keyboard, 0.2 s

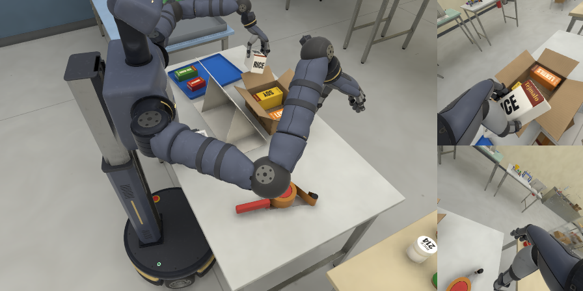R 318 579 660, 0 100 0, 98 0 18, 96, tips 15 -12 123, 21 106 124, 4 106 125, -13 107 122, -28 104 102. L 154 769 1239, -21 91 -36, -97 -24 -6, 52, tips 15 -12 124, 21 -79 126, 4 -79 125, -12 -79 121, -27 -78 109. Base. Camera 1024, -2 75 67, 100 3 0

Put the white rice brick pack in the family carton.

L> d22 f2 s34 i1 e12 l5 x15
